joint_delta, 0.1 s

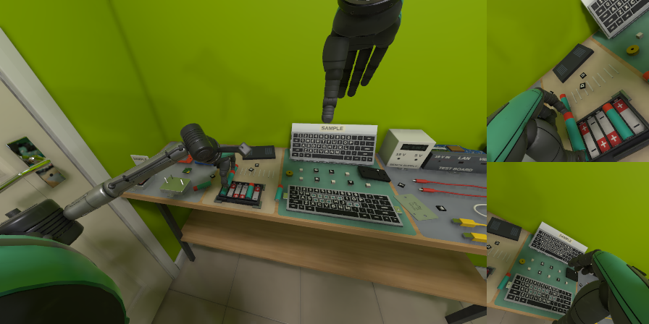R joints 127 15 -80 92 -100 98 -105, 494 51 338, 0 0 -100, 100 0 0, 96, tips 15 -12 123, 21 106 124, 4 106 125, -13 107 122, -28 104 102. L joints 34 64 -21 122 41 -82 51, 514 307 68, 1 1 -100, -97 -22 -1, 39, tips 15 -9 125, 15 -84 125, 6 -44 63, -10 -41 57, -22 -41 52. Torso joints 189. Base. Camera 167 42 448, 69 41 -60, 45 -89 -9

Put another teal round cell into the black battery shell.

R500501500501500500500500t500500500i500500500 L489501498503497507503485t501485499i502515499m500499499r500500500l500500500 B500500500
